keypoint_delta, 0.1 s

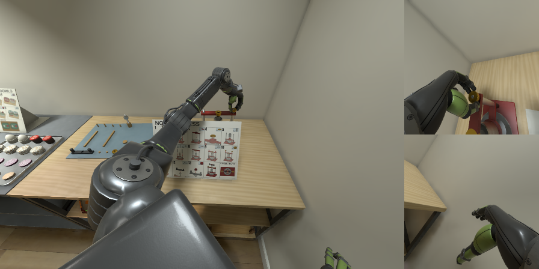R 354 574 27, 46 81 36, 64 -58 50, 96, tips 15 -12 123, 21 106 124, 4 106 125, -13 107 122, -28 104 102. L 178 406 651, 0 100 -1, -84 -1 -54, 27, tips 16 -27 124, 24 -68 125, 6 -68 125, -10 -40 65, -21 -39 59. Base. Head 51 43. Camera 646, 0 68 74, 100 0 0

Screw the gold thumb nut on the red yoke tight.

R500500500t500500500i500500500r500500500 L500500500513500482490500518t499504500i500498500m500499500r500500500l500500500 B500500500 E499500
